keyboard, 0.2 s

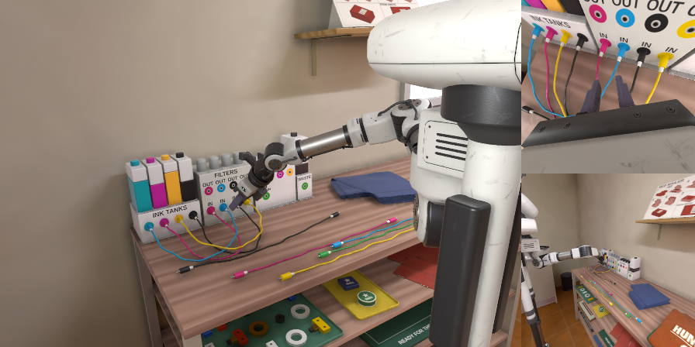R -100 438 1065, -57 74 35, 52 0 85, 27. Base. Camera 532, -2 31 95, 100 6 0

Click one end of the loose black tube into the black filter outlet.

> a12 f1 s25 q8
